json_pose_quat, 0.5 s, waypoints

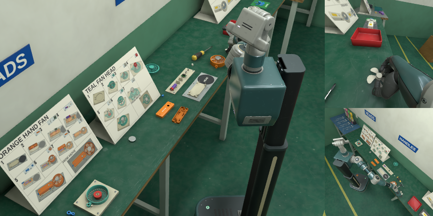R -68 -879 3, 29 -37 -88, -79 -62 0, 17, tips 17 24 106, 17 69 108, 6 44 74, -10 40 66, -22 39 60. Base. Camera 419 1184 1337, -2 -75 -66, -100 3 0
{"arm": {"position": [-0.068, -0.879, 0.003], "rotation": [0.107, 0.872, -0.424, 0.218], "gripper": 0.017, "thumb": [0.017, 0.024, 0.106], "index": [0.017, 0.069, 0.108], "middle": [0.006, 0.044, 0.074], "ring": [-0.010, 0.040, 0.066], "little": [-0.022, 0.039, 0.060]}, "base": [0.000, 0.000, 0.000]}

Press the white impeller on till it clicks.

{"arm": {"rotation": [0.107, 0.872, -0.425, 0.219], "gripper": 0.010, "thumb": [0.018, 0.029, 0.106], "index": [0.017, 0.063, 0.108], "middle": [0.007, 0.044, 0.074], "ring": [-0.010, 0.040, 0.065], "little": [-0.021, 0.039, 0.060]}}
